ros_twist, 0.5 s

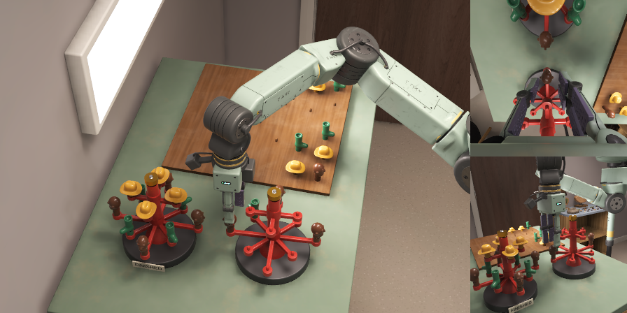R 695 263 137, 0 -2 -100, 20 -98 2, 36. Base. Camera 300 1208 1320, 26 -65 -71, -93 -36 -2

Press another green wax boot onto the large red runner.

twist: {linear: {x: -0.029, y: -0.215, z: 0.040}, angular: {x: 0.02, y: -0.01, z: -0.20}}
gripper: {position: 0.036}
cmd_vel: {linear: {x: 0.000, y: 0.000}, angular: {z: 0.000}}
